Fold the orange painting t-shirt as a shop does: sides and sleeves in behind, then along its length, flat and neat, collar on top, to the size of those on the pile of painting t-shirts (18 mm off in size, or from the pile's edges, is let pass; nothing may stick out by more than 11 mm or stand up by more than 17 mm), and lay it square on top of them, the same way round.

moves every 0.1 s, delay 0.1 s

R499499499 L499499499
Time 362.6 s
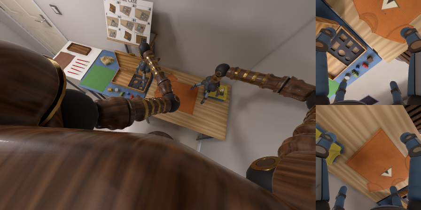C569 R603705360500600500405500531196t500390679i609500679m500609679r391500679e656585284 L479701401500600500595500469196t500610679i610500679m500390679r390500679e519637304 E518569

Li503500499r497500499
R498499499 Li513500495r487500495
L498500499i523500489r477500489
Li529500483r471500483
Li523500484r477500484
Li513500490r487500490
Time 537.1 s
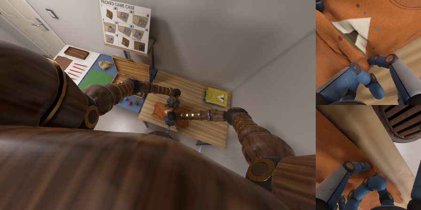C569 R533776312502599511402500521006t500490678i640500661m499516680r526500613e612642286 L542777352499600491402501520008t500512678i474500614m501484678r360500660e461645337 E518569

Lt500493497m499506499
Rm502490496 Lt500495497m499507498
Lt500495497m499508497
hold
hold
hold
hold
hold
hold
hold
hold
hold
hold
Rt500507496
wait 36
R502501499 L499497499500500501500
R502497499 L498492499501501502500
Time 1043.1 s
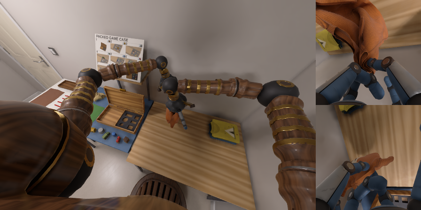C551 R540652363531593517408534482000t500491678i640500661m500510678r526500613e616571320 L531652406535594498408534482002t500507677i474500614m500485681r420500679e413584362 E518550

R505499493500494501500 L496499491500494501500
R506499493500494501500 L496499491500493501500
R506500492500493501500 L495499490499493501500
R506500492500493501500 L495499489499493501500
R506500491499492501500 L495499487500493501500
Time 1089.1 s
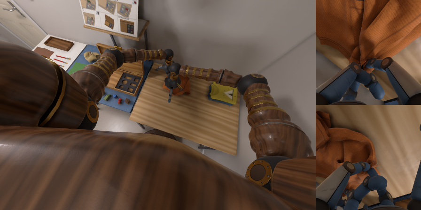C569 R533713375502600508401501517001t500491678i640500661m499512679r526500613e614608315 L531723421513598512469515406000t500502674i474500614m500483681r359500661e440613362 E518569

L499489495m500511494
L500489494498500500500
L499490494498500501500
L499491495
L499493496499500500500
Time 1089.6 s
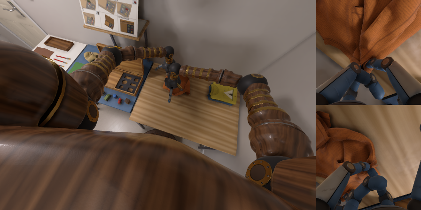C569 R533713375502600508401501517001t500491678i640500661m499512679r526500613e614608315 L531717419512599509469512406000t500503674i474500614m500483681r359500661e438611363 E518569

L499494497499500500500
hold
hold
hold
L500499498
R502496497500498500500 L499495496e503496503
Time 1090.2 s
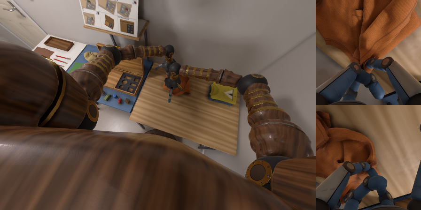C569 R533713375502600508401501517001t500491678i640500661m499512679r526500613e614608315 L531715418512599507469511406000t500503674i474500614m500483681r359500661e437610363 E518569

R504493494500495500500 L499492494499500500500
R505492493500494500500 L499489494
R505493493500494500500 L499490492
R505492493500494500500 L498489492
R506492493500494500500 L498489492499500501500
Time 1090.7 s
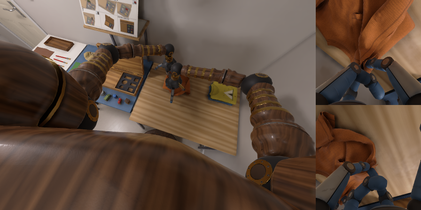C569 R535711373501600508400501509001t500491678i640500661m499512679r526500613e617606314 L530712416512599507469510406000t500503674i474500614m500483681r359500661e434608364 E518569

R506492492500494500500 L498489493
R506492492500493500500 L498489492
R506492492499493500500 L497489491
R505492492499493500500 L498489490499500500500
R505492491500492500500 L497490490
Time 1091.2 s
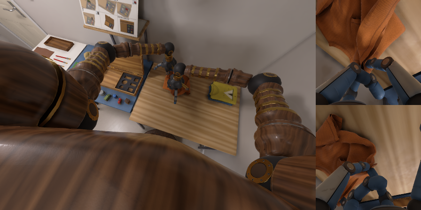C569 R538707369500600508400501496001t500491678i640500661m499512679r526500613e622603312 L529706412511599506469509405000t500503674i474500614m500483681r359500661e430606364 E518569

R506493491500492500500 L497490489e497494502
R506493490500492500500 L497490488499500501500
R506493490500492500500 L497490488
R507493490500491500500 L497490487498500500500
R507494489499491500500e509490498 L496490487
